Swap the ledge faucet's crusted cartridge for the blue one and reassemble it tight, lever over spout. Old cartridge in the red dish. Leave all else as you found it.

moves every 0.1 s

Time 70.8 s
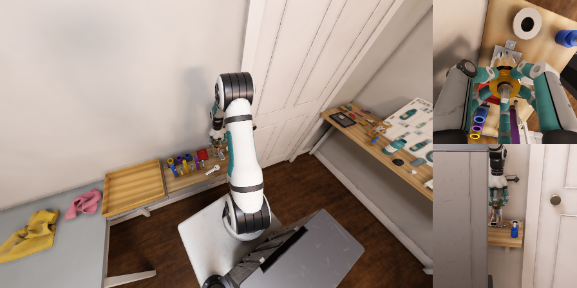C552 R503694413500600500477500403042t500471644i526490644m518523645r482523645l472491645e515556346

R499499499500493500500
hold
hold
R500499499500500500500
hold
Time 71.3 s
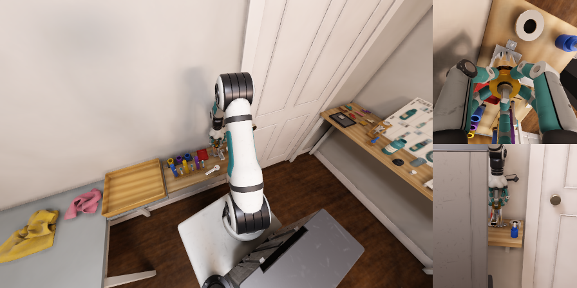C552 R503694413500600500482500402042t500471644i526490644m518523645r482524645l472491645e515556346

hold
hold
R500499499500500500500i457517465m470463461l547513460
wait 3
R500499499501501500500t500531480i460515470m472465466r529464465l544512465
R499499498501502500500t500515493i479508490m485481489r515481488l523506488
Rt500499500i499500500m500499500r500499500l501500500
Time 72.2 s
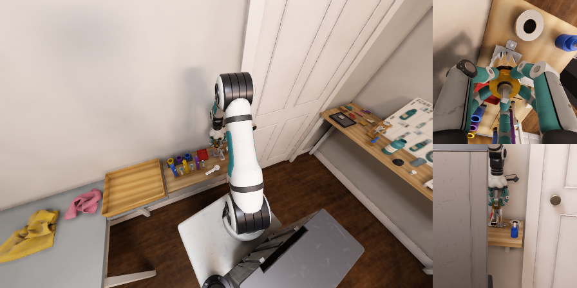C552 R503694413501600500481500402042t500471644i527491644m518523645r482524645l472491645e515556346

R499499499500502501500i500501500m500501500r500501500l499500500
R499499499500505501500i500501500
R500500499500511500500t500501499i499501499m499500499r500500499
R500500499500527500500t500499499i500501499m499501499r499500499l499500499
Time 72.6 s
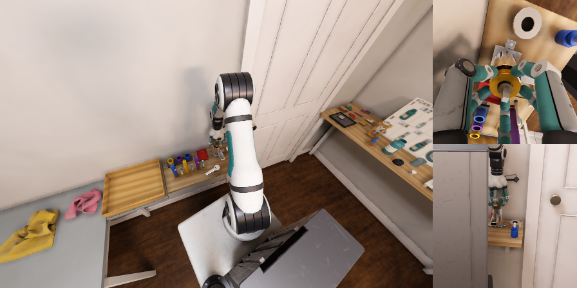C552 R502694413500600500475500403047t500469645i529489645m520525646r482526646l470491646e515556346

R500500499500544500500i501501499m500501499r498501499
R500499499501551500500r498501500l499499500
R500499499501552500500r499501500l499499500
R500499499500552501500
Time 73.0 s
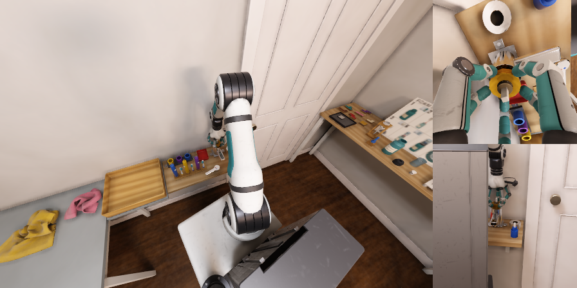C552 R502694413501600501416501446050t500467644i531489645m520526645r480526645l469490645e515556346

R500499499500551501500i499501499
R501499499500551500500
R500499499500552500500t500501500i499500500l501500500
R500499500500552500500
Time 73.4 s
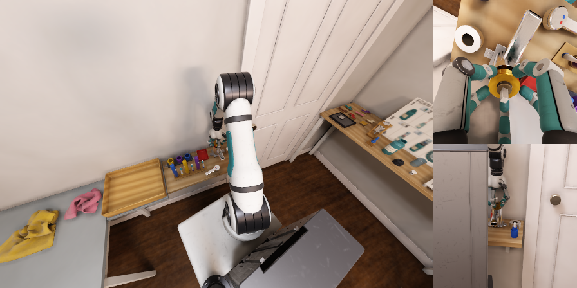C552 R502694413500600500402500521050t500467644i530490644m520526645r480527645l468490645e515556346

R500499500500552500500
R501499499500552500500
R501499499500552500500
R500499499500552501500
